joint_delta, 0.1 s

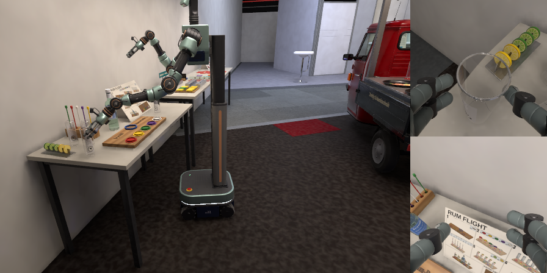R joints 31 23 127 33 -103 98, 582 -260 1297, 75 17 -64, 22 -97 0, 64, tips 0 -41 145, 12 40 147, -12 40 147. L joints 24 24 55 11 -32 104, 686 515 935, 72 28 -64, 36 -93 0, 58, tips 0 38 146, 12 -37 147, -12 -38 147. Torso joints 867. Base. Camera 80 1846 1430, -4 -92 -38, -100 5 -2

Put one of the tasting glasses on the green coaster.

R500500501500499501501t500500500i500500500m500500500 L520494460501521488479t500488500i500512500m500512500 B500500500
